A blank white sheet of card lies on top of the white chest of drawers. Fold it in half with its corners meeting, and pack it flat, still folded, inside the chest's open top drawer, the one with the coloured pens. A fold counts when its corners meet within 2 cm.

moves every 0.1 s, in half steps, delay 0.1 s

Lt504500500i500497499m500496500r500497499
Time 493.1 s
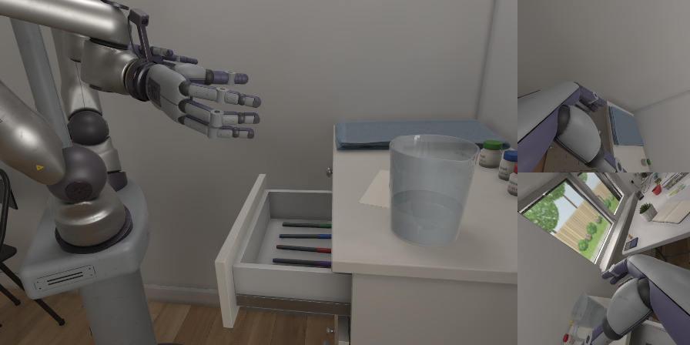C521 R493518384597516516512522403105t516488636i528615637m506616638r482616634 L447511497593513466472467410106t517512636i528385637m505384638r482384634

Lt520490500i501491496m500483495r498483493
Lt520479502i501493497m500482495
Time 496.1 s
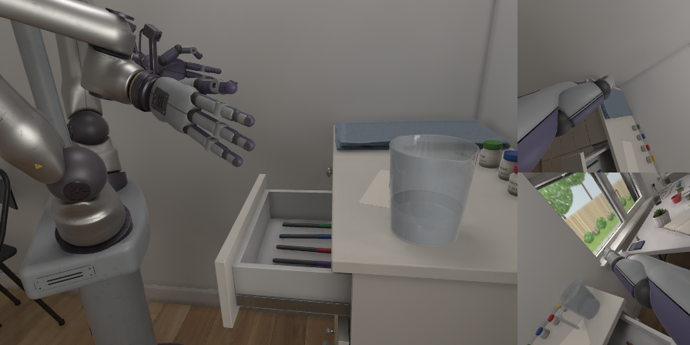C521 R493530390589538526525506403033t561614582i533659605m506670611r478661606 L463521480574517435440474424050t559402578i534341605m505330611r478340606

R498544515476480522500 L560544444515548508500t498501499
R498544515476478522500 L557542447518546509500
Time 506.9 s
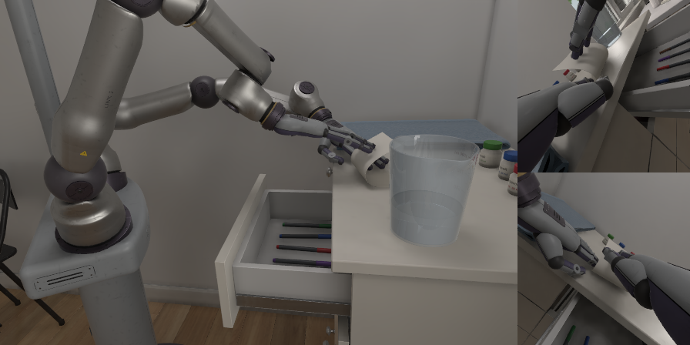C521 R531573441526597497596474489033t561614582i533659605m505670611r478661606 L550589469520597486451523584052t559401578i534339602m506327608r478340606

R475510500m500499502 Lt501500500
R471510501m500499500 Lt502500501
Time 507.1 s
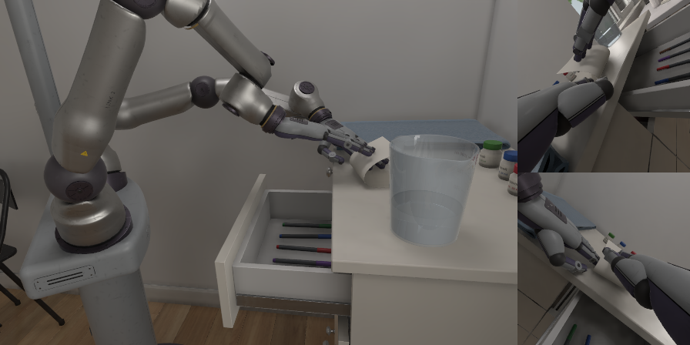C521 R529575442526596497596474489033t561614582i533659605m505670611r478661606 L550589469520597486451523584052t559401578i534339602m506327608r478340606

R475516501m500499501 L494502502
R485520500m500499500 L495492506t499500500
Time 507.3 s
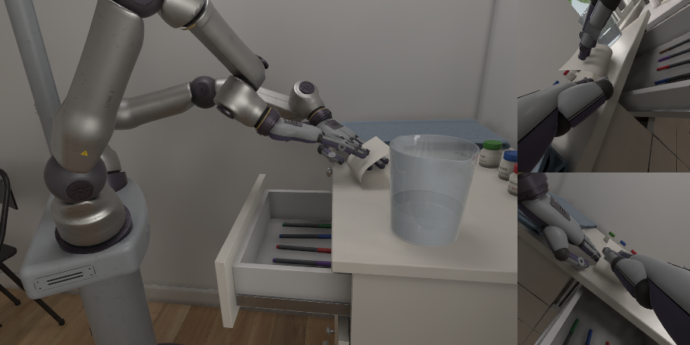C521 R526576442526596497596473489033t561614582i533659605m505670611r478661606 L550589469520597486451523584052t560401579i534339602m506327608r478340606

R496522499m500500499 L489482520503504501500
R504520499m500499501 L479474540503504501500
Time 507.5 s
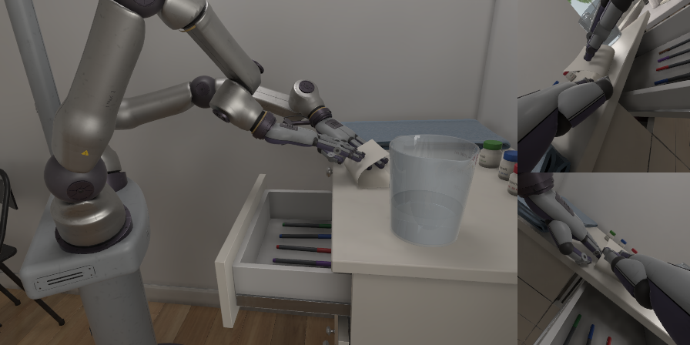C521 R525578442527596497596473489033t561614582i533659605m505670610r478661606 L550587470520597487451522585051t560401579i534341604m505329610r478340606

R508524500 L477474547
R511532501 L480484536t501500500
